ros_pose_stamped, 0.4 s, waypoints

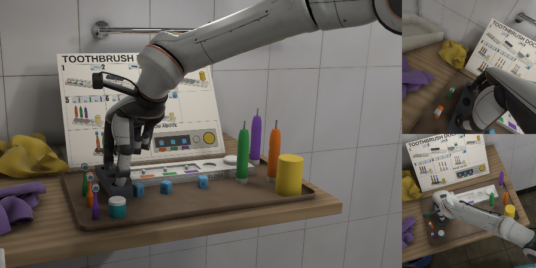R 666 243 848, 4 17 -98, 97 -23 0, 45, tips 22 21 177, 21 113 178, 9 62 99, -14 57 89, -30 56 79. Camera -197 671 1190, 77 -58 -26, -60 -80 3
pose: {position: {x: 0.6657, y: 0.2431, z: 0.8478}, orientation: {x: -0.780, y: -0.619, z: -0.069, w: 0.053}}
gripper: {position: 0.0454}
thumb: {thumb_x: 0.0215, thumb_y: 0.0208, thumb_z: 0.1768}
index: {index_x: 0.0214, index_y: 0.1133, index_z: 0.1779}
middle: {middle_x: 0.0089, middle_y: 0.0616, middle_z: 0.0988}
ring: {ring_x: -0.0138, ring_y: 0.0573, ring_z: 0.0886}
little: {little_x: -0.0298, little_y: 0.0565, little_z: 0.0795}

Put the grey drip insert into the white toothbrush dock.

pose: {position: {x: 0.6682, y: 0.2210, z: 0.8734}, orientation: {x: -0.688, y: -0.721, z: -0.061, w: 0.064}}
gripper: {position: 0.0305}
thumb: {thumb_x: 0.0223, thumb_y: 0.0345, thumb_z: 0.1757}
index: {index_x: 0.0224, index_y: 0.1004, index_z: 0.1769}
middle: {middle_x: 0.0089, middle_y: 0.0613, middle_z: 0.0932}
ring: {ring_x: -0.0137, ring_y: 0.0582, ring_z: 0.0832}
little: {little_x: -0.0297, little_y: 0.0575, little_z: 0.0752}
